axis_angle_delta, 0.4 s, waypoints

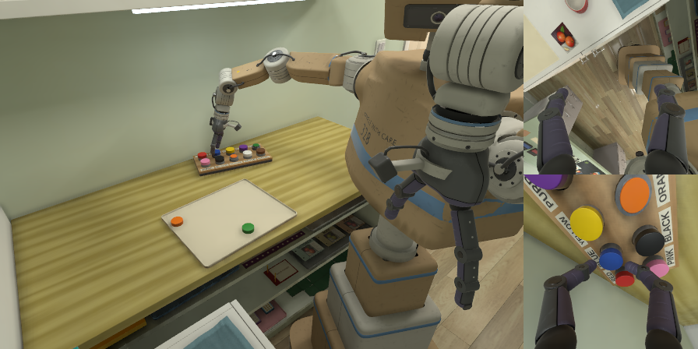R 467 -627 59, 24 -9 -97, 35 94 0, 42, tips 0 -29 146, 0 29 147. L 225 341 370, 0 0 -100, 0 -100 0, 126, tips 0 75 146, 0 -74 147. Base. Camera 465 595 661, -13 -84 -52, -98 17 -3

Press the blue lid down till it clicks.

right position: 0.0 0.0 0.8; rotation: 0.12 0.97 0.19 0.8; gripper: 2.5; thumb: 0.0 0.9 0.0; index: 0.0 -0.9 0.0
left position: 0.0 0.0 0.0; rotation: -0.66 -0.75 0.01 0.1
base: 0.0 0.0 0.0
